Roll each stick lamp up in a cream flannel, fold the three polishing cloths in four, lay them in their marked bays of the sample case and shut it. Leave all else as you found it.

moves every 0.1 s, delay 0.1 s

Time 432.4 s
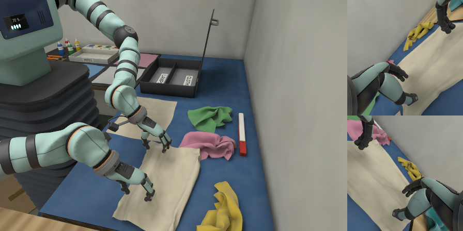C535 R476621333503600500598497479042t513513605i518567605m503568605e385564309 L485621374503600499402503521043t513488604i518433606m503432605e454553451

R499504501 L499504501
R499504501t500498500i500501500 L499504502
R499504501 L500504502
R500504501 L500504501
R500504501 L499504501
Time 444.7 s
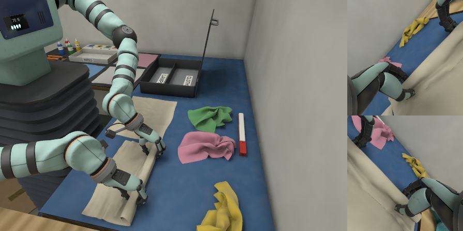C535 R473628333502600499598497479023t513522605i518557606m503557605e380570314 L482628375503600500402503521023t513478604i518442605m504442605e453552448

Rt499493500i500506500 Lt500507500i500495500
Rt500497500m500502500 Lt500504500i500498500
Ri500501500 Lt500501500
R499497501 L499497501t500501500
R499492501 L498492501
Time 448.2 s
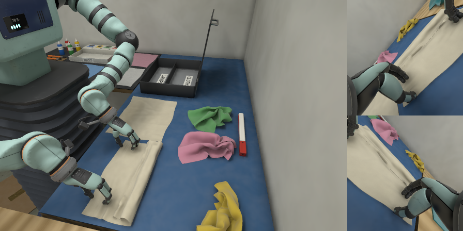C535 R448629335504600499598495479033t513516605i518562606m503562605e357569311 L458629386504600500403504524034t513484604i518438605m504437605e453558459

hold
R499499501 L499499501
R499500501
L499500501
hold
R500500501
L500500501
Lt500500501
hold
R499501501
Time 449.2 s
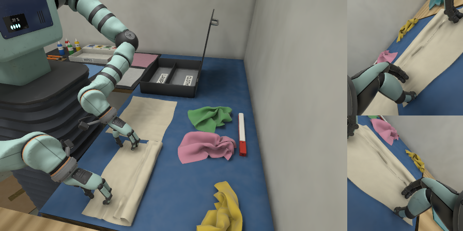C535 R448629335504600499598496479033t512516604i518562606m503562605e357569311 L458629386504600500403504524033t513483604i518438605m504437605e453558458

Ri500499500 Lt500499500i500502500m500502500
R499500501t501504500i500496500m500499500 Lt500494499i500503500
Rt500501500i500498500 L500500501t501489498i500506499m500504499
Rt501504500i500497500m500498500 Lt501487497i500507499m500504499
Rt500502500i500499500m500498500 Lt501488497i500506499m500504499
Rt501505499i500496499m500499500
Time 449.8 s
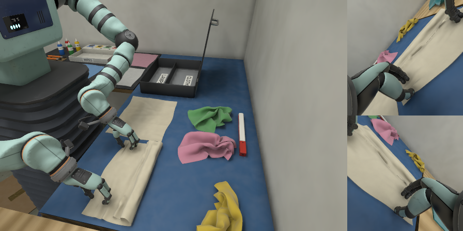C535 R448629335504600499598496479030t512518604i518559606m503561605e357569311 L458629386504600500403504524019t513474603i518444604m504442604e453558458

Rt501510498i500493498m500497499 Lt500499500
Rt501513497i500492498m500497499 L499499501t500502501i500499500
Rt501511498i500495499 L499500501t499504502i500498501m500500501
Rt500505499 L500501501t499504502
Rt500499501i500501501
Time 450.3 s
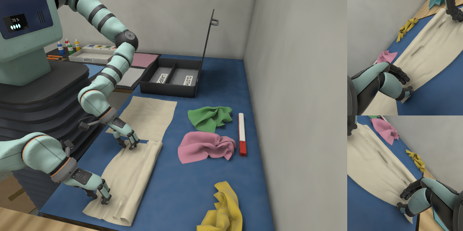C535 R448629335504600499598496479014t513528602i518551604m504557604e357569311 L458630386504600500403504524014t513471602i518445605m504443605e453558458

R500499501t500497501m500500501 L499500501
Rt500496501 Lt500504501m500501500
R499500501
Rt500497501m500499500
R499500501t500496501i500502500 Lt500505501
hold
Rt500496502i500503501 Lt500506501
Rt500497502i500501501m500498501 Lt500504501i500501500m500501500
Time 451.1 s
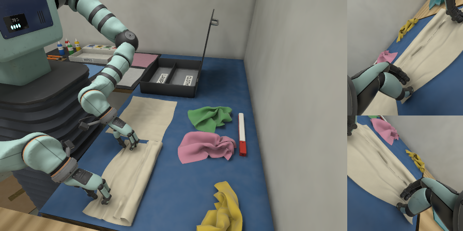C535 R448629335504600499598495479016t513527603i518554605m504556605e357569311 L458629386504600500403504524015t513472603i518444605m504444605e453558458

Rt500500501i500498500m500499500 Lt500501501i500502500
Rt500506498i500493498m500497499 Lt500496499i500505499m500502499
Rt501508498i500492498m500496498 Lt501492498i500507498m500504499
L499501501t501492498i500507498
Rt501508498i500496499m500497499 Lt501493498
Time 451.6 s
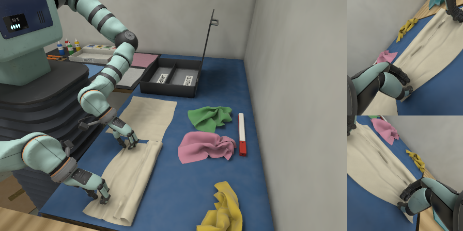C535 R448629335504600499598496479008t513530603i518548604m504553604e357569311 L458630386504600500403504524007t513468602i518450604m504447604e453558458

Rm500498500 Lt500495499m500503500
Rt500503499i500499500 L500500501t500498500
Rt500500501i500501501m500500501 Lt500501501
R499500501t499497501i500502501 L499501502t500503501i500499501m500501500
hold
hold
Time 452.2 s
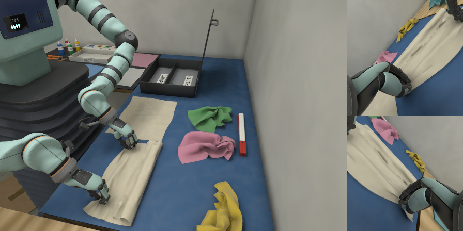C535 R448630335505600499598495479002t514534602i518547604m504551604e357570311 L458630386504600500403504524001t514464602i518452603m504449604e453558458

R500500501t500498501i500501500 Lt500500501i500501500
Rt500502500i500498500m500498500 L499500501t500496499i500503499m500503500
Rt500506498i500496498m500497499 Lt500495499
L499501502t500495498i500504499m500504499
Rt501507498i500496499
hold
Rm500499500 Lt500496499i499503499
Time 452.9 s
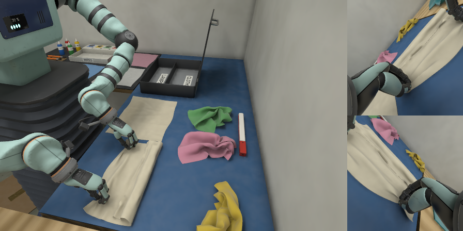C535 R448630335505600499598495479000t513535602i518545603m504548603e357570311 L458630386504600500403504524000t514462601i518454603m504450604e453558458

R500501501i499496499m500498500
R499501501t500505498 Lm500502500
Rt501506498 Li500504499
R499500500t501506498 Lm500502500
Lt500496499i500505499
Rt501506498i500495499m500499500 Lm500502500
hold
Ri500495498m500498500 Lt501495498i499505498m500502499
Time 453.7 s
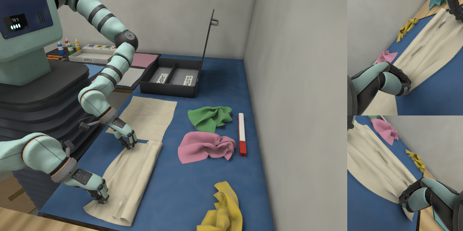C535 R448630335505600499598495479000t513538602i517544604m504546604e357570311 L458630386504600499403504524000t513460602i518454604m504454604e453558458

Rt501506498 L499502501i499506498m500502499
R499501501
Ri499495498m500498499 Li500506498
hold
R499500501500500501500 L499501502
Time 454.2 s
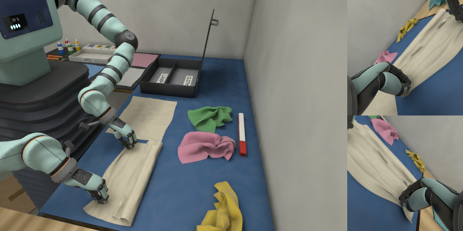C535 R448630335505600499598495479000t512539602i517544604m503545604e357570311 L458630386504600499403504524000t512460602i517454604m504455603e453558458

R501497500500500503500 L500498501500500502500
R503493499501500504500i500494498 L502493500501500504500
R505489499501500505500 L505489499501500505500
R506486499501500506500 L506487499501500506500
R508484499501499507500 L509484499501500506500
